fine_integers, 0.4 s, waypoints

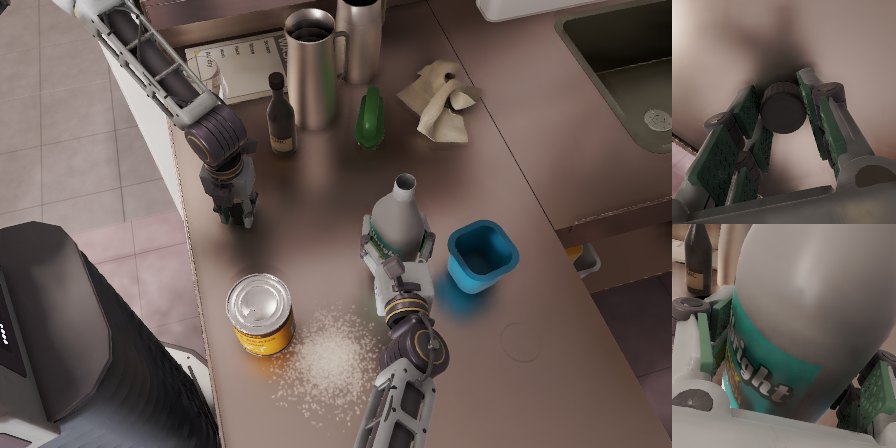R 670 -124 153, 45 87 -18, 89 -46 0, 76. L 480 116 27, 0 0 -100, 76 -64 0, 34. Camera 364 -458 930, 25 43 -86, 87 -50 0
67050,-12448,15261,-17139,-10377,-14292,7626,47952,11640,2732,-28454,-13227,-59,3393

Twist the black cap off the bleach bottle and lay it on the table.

66946,-12493,15385,-17048,-10458,-14206,6666,47932,11632,2733,-28470,-13231,-72,6009
